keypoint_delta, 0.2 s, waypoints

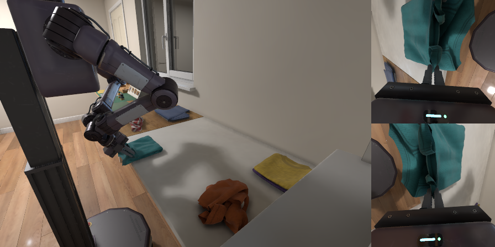R -277 461 712, 53 77 36, 64 -64 42, 6. L -360 460 833, 53 77 36, -64 64 -42, 5. Base. Camera 1305, 0 39 92, 100 1 0

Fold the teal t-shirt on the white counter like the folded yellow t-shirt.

R500501500497503498503498502 L500501500497503498502498502 B500500500
